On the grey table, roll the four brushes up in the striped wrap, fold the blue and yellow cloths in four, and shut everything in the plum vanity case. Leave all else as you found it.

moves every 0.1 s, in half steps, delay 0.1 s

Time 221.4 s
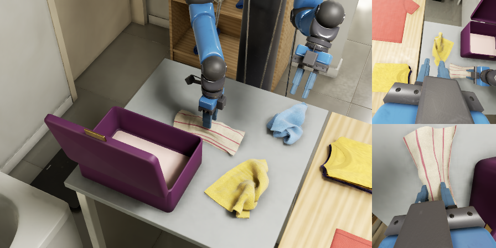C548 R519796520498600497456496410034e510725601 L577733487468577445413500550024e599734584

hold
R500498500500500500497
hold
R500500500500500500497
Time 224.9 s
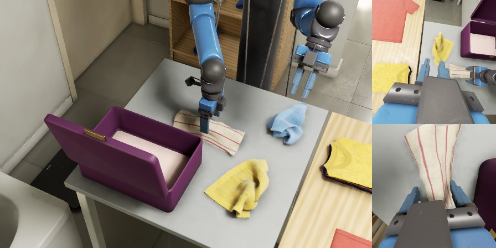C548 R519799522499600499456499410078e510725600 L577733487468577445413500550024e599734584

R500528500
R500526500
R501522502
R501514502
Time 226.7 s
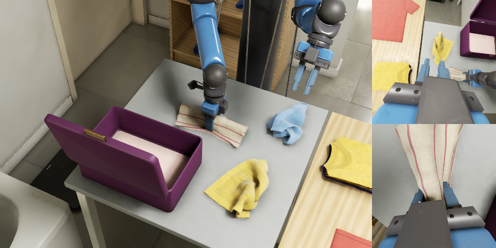C548 R522807528501600503456503410046e511724599 L578731490468576444413500550024e599734585

R481498453
hold
hold
hold
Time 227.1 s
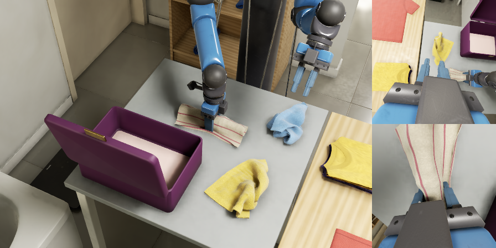C548 R522807528501600504456504410046e510724599 L578732488468576444413500550024e599734584

hold
hold
hold
hold
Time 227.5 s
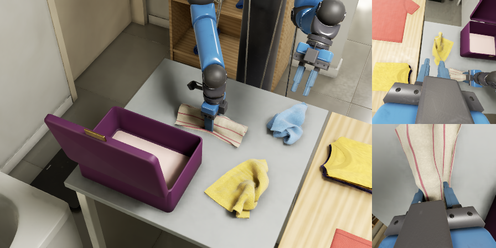C548 R522807528501600504456504410046e510724599 L578732488468576444413500550024e599734584

hold
hold
hold
hold
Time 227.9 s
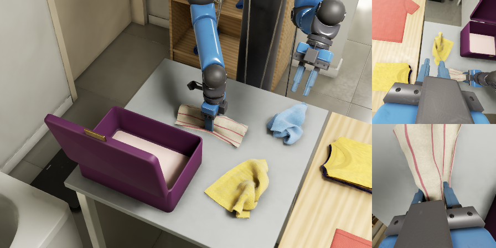C548 R522807528501600504456504410046e510724599 L578732488468576444413500550024e599734584

R494510490498502501490
R500500500498500501490
R502498508498500501490
R501498506498500501490
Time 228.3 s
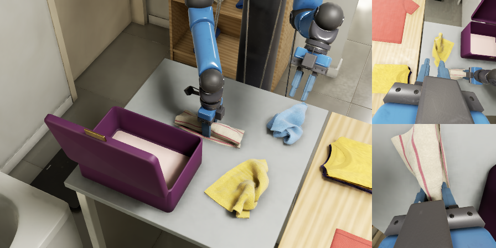C548 R519807520500600501455501410036e510723596 L576733485468577445413500550024e598734584

R490500478494502501490
R487506468497502502490
hold
R485498465
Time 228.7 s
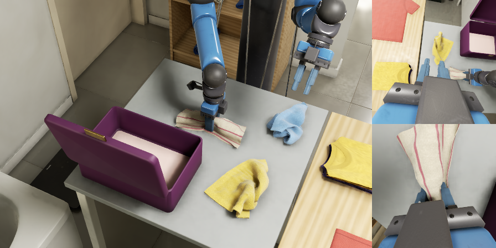C548 R521807527501600503457503410035e511724599 L578732489468576444413500550024e599734585

R485496465
R484496463
R485494460
hold
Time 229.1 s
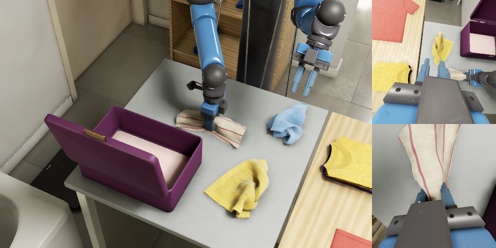C548 R521806526501600503457503410034e510724599 L578732488468576444413500550024e599734584

hold
R494496485
R499504507502502499490
R499504507500500500490
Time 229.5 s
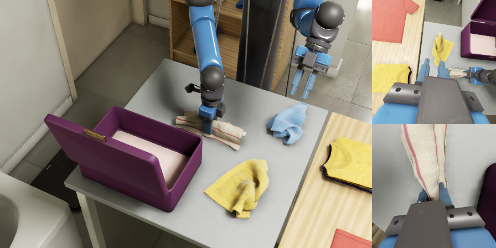C548 R519805521500600500456500410027e510723597 L577733486468577445413500550024e598734584

R500504504500500500490
hold
hold
R498510505503500501490
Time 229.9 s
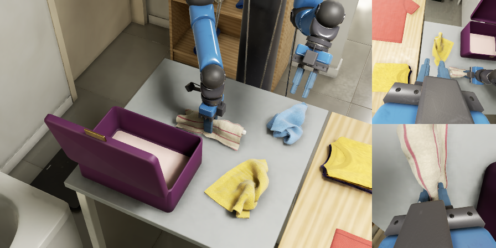C548 R519804521500600499455499410022e510724598 L577732487468577444413500550024e599734584

R497510504503500501490
R497510504503500501490
hold
hold
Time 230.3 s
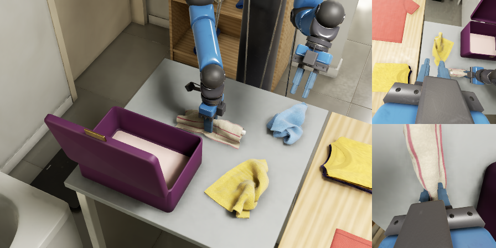C548 R519804521500600499456500410021e510724598 L577733487468577445413500550024e599734584

R498506505501500502509
R498504505
R499502503
hold
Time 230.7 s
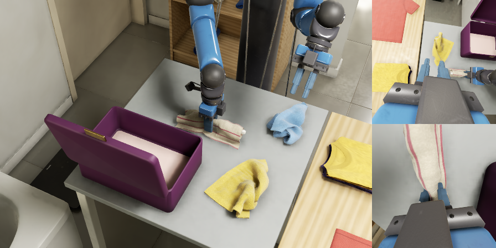C548 R519804521500600499456499410021e510724598 L577733487468577445413500550024e599734584

hold
R499502503500500500509
hold
hold
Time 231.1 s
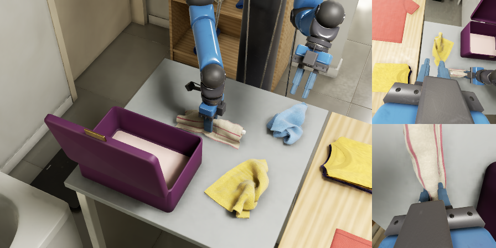C548 R519804522500600499456499410022e510724598 L577733487468577445413500550024e599734584

hold
hold
L499506503500504500493
L496512505500510500500
L493520508503520501500
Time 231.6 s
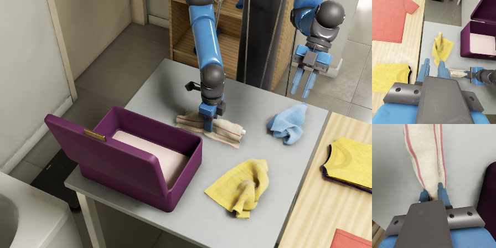C548 R519804522500600499456499410022e510724598 L577733487467577445414500551024e599734585

L491528512504526500500
L490532515503530501493
L490534515503532501500
L490536515504532500496
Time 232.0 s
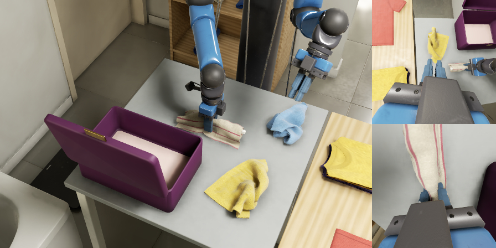C548 R519804522500600499456499410022e510724599 L575739490458578453425499566010e599734585

L488534516504532500500
L489534513505532502497
L489534513505532502500
L490532515503530501500
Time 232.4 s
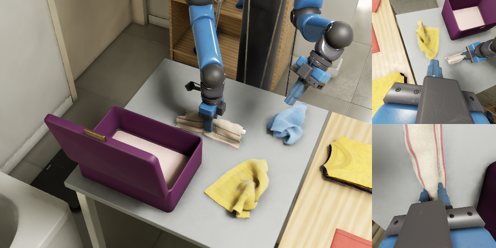C548 R519804522500600499456499410022e510724599 L573747493447579468443496582000e599734584

L490534515503530501500
L489536513504532503500
L489536513504532503500
L489536513502532503500
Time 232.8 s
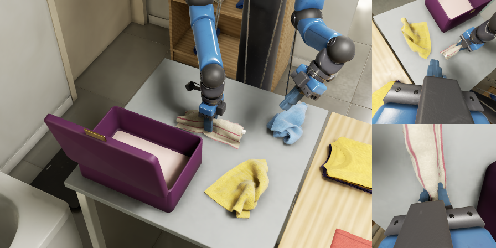C548 R519804522500600499456499410022e510724599 L570754496440579483465493593000e599734581

L489538513503530505500
L488538511502530508500
L485540511501530511500
L485542511502528512500
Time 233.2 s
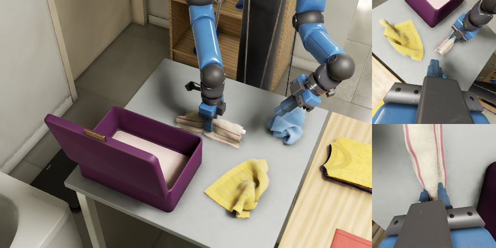C548 R519804522500600499456499410022e510724599 L568763499435576500489490599000e600734577

L487540510502528515500
L488540507501526518500
L487542505500524521500
L487542505501522522500
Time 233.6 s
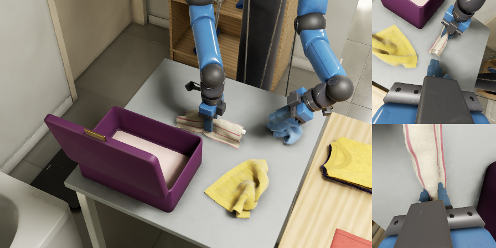C548 R519804522500600499456499410022e510724599 L565772501428568516511489599000e600733571

L486540503501520522500
L485540502499520523500
L483542503499520523500
L482544505500520525500
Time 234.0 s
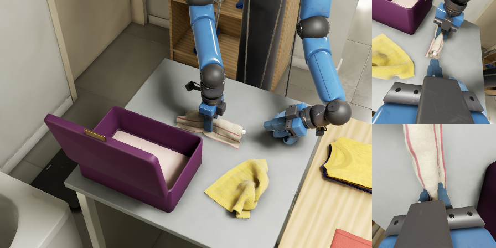C548 R519804522500600499456499410022e510724599 L562781502421554529529493595000e601731562

L479544507501520522500
L470542512501514518500
L466540517500510512500
L472528516
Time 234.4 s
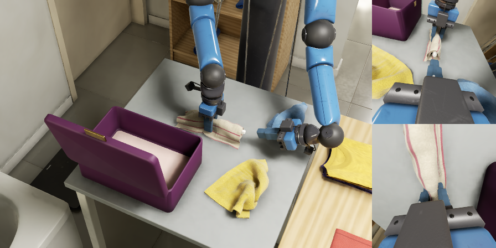C548 R519804522500600499456499410022e510724599 L556791503417539540543499590000e601725547

L481516511
L491508508
hold
hold
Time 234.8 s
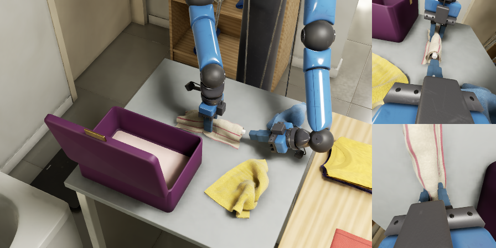C548 R519804522500600499456499410022e510724599 L552795506417538542545500589000e599723543

hold
L497500499
L494500501499500498500
L490502503497500495500
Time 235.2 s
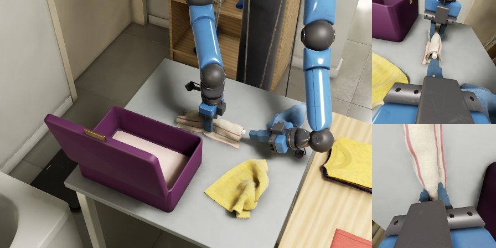C548 R519804522500600499456499410022e510724599 L552795506417538542545500589000e599723544

L487504505496500493500
L485502506495500491500
L485502506495500491500
L485504506497498495500
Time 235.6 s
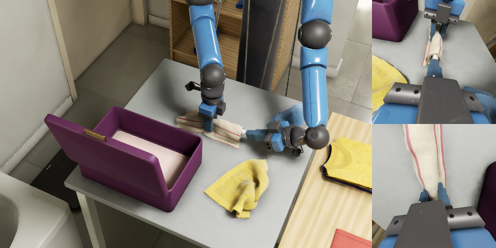C548 R519804522500600499456499410022e510724599 L549796507420544540545500589000e597727551

L485504506500498496500
L483504507498500497500
L483506510498500497500
L483504510
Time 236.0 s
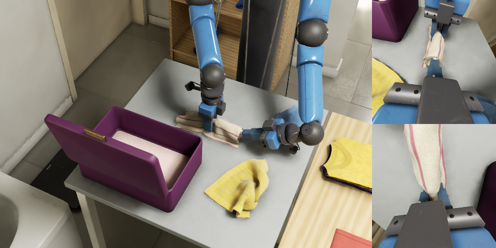C548 R519804522500600500456500410022e510724599 L546797508421547539544500590000e597728553

L483504510499500498500
R503502498500500500509 L481504511
L481506511
L481506511501500497500
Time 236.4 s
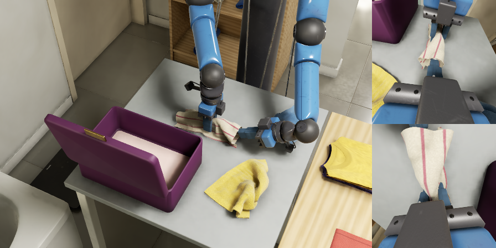C548 R519804522500600500456500410023e510724599 L543797509422549538544500590000e596728555

L483506510
R503502496500500500509 L488504507
L490504506
hold
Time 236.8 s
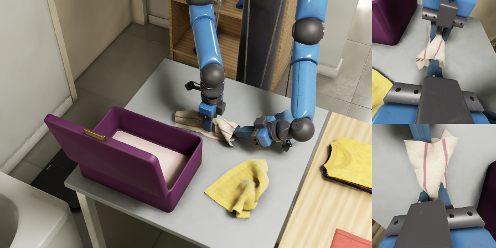C548 R519804522499600500456500410025e510724598 L540798511422550539544500590000e595729557

R503504496499500498509
hold
hold
R502502499
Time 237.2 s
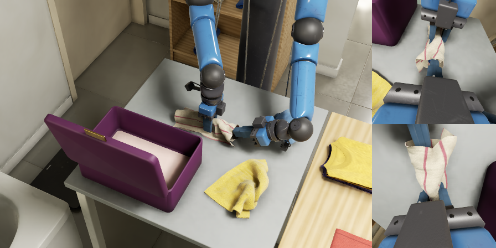C548 R519804522500600500456500410025e510724598 L540798511422550539544499590000e595729557

hold
hold
hold
hold
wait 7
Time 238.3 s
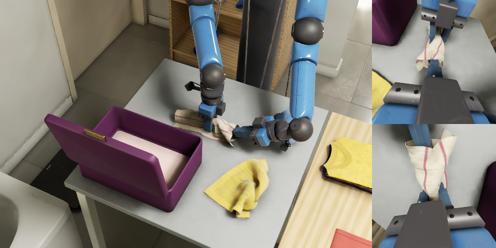C548 R519804522500600500456500410025e510724598 L540798511422550539544499590000e595729557

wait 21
L500500500
L503498498
L507498496
L514496492
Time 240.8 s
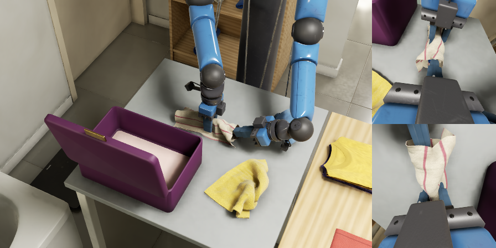C548 R519804522500600500456500410025e510724598 L540798511422550539544499590000e595729557

L521494488
L525492488
L524492489
L523492487
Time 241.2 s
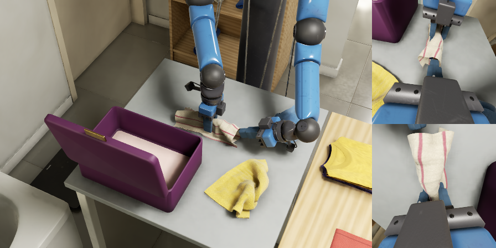C548 R519804522500600500456500410025e510724598 L545796509422550539544499590000e596729556

L525492488499502498500
L524490489
L523488487498500497500
L521488488
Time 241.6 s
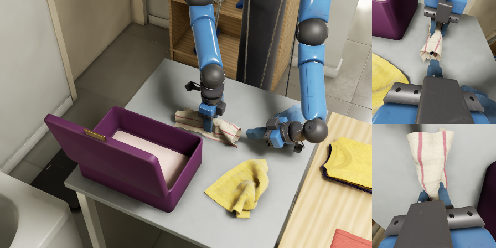C548 R519804522500600500456500410025e510724598 L551794505423551538545500590000e598728554

L516490491499500498500
L510494494499500498500
L507496496
L503498498
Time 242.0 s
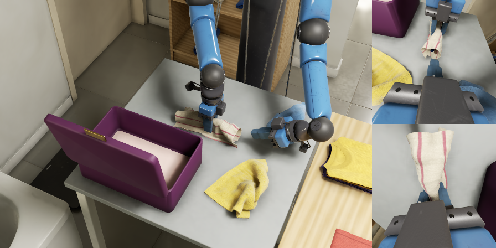C548 R519804522500600500456500410025e510724598 L553793504424552538544500590000e599728554

hold
L500500500
hold
hold
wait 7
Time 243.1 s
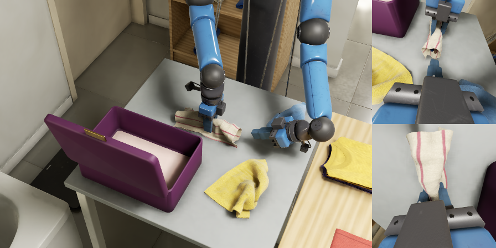C548 R519804522500600500456500410025e510724598 L554792504424552538544500590000e599728554

hold
hold
hold
hold
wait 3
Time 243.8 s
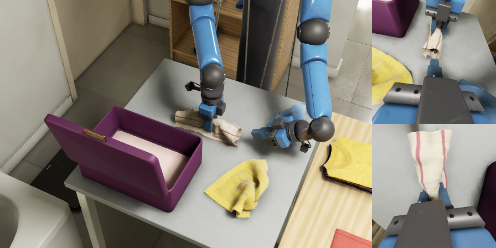C548 R519804522500600500456500410025e510724598 L554792504424552538544500590000e599728554

hold
hold
hold
hold
hold
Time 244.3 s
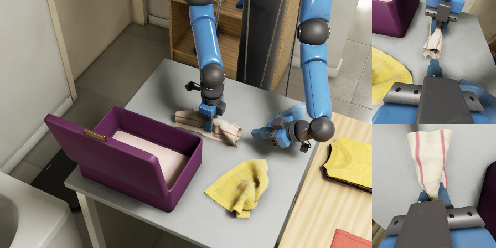C548 R519804522500600500456500410025e510724598 L554792504424552538544500590000e599728554

hold
hold
hold
hold
hold
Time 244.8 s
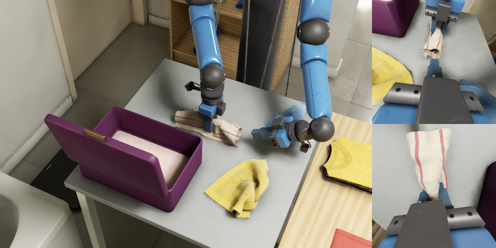C548 R519804522500600500456500410025e510724598 L554792504424552538544500590000e599728554

hold
hold
hold
hold
hold
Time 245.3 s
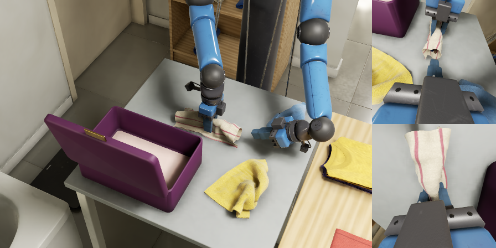C548 R519804522500600500456500410025e510724598 L554792504424552538544500590000e599728554

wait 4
R500502500500500500505 L503494498500498496500
L509484495500494491500
L515472494499486487500
L519462494497482483500
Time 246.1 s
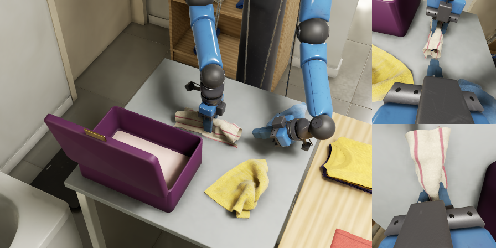C548 R519804522500600500456500410024e510724598 L555791503425555536543498590000e599729556

R500504500500500500505 L523456492498480480500
R500504500 L525454491499478478500
L524454489498476480500
L521452488497474483500
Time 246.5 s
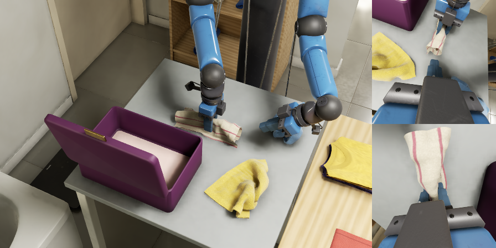C548 R519804522500600500456500410022e510724598 L560781502430567524527495596000e599732567

L520452487497472486500
L518454488499472489500
L517454486498472492500
L516456484496470493500
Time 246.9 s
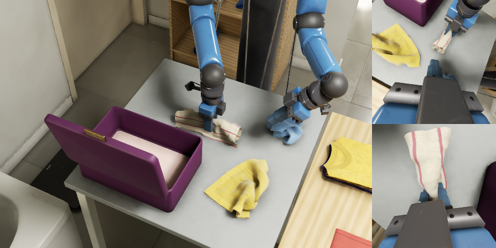C548 R519804522500600500456500410022e510724598 L564771499434575508506495600000e599733574

L515458485497470495500
L515458485495470496500
L513458486495470496500
L513458486495470496500
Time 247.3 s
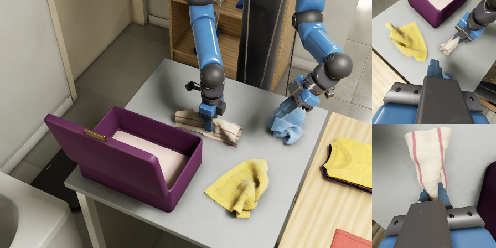C548 R519804522500600500456500410022e510724598 L568761496438578490482498598000e599734579

L513460486496468497500
L512462484495468498500
L512462484495470498500
L513460486495470498500
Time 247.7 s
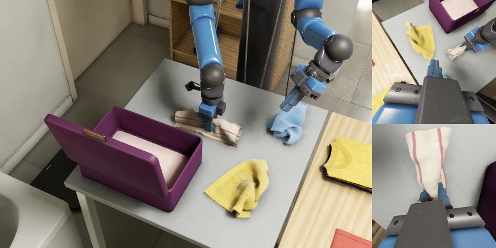C548 R519804522500600500456500410022e510724598 L571751493445579471456503590000e599734584

L513460486495470498500
L512460484495470498500
L512460484495468498500
L513460486496470497500
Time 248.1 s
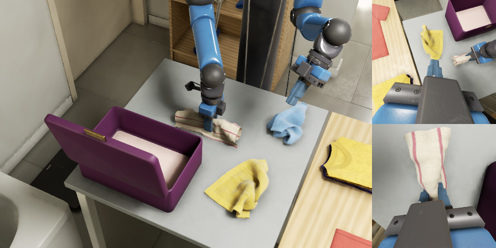C548 R519804522500600500456500410022e510724598 L574743490454578458439506579000e599734585

L511462487496474497500
L509468488496476497500
L506478490496482497500
L503486494497490499500
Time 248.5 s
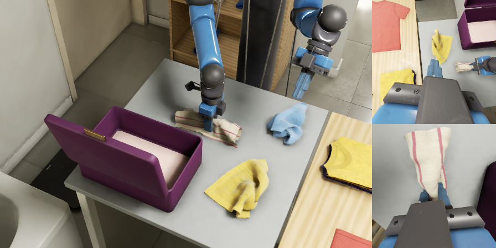C548 R519804522500600500456500410022e510724598 L577735487465577447424510564000e599734584

hold
hold
hold
hold
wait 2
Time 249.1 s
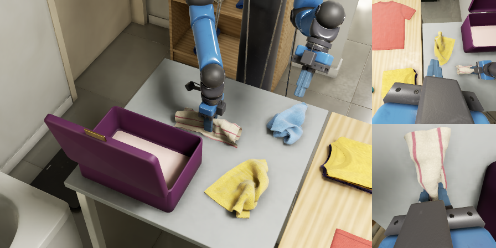C548 R519804522500600500456500410022e510724598 L577733487468577444421511561000e599734584

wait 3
R500502500
R500498500
R500494500498500501500
R500488500
